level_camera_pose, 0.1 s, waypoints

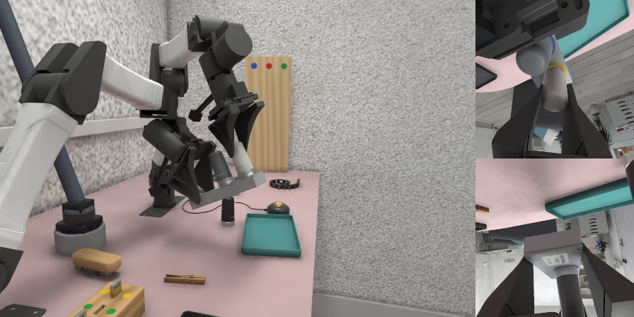R -73 207 678, 76 55 -34, 38 4 92, 64. L 0 100 662, 38 90 -20, 80 -21 56, 31. Camera 317, 0 18 98, 100 -2 0
R482552420576555466538504592064 L500525415538590480580479556031

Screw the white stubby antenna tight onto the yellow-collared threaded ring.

R483552420576555466541500591053 L500525414540589479588470538022
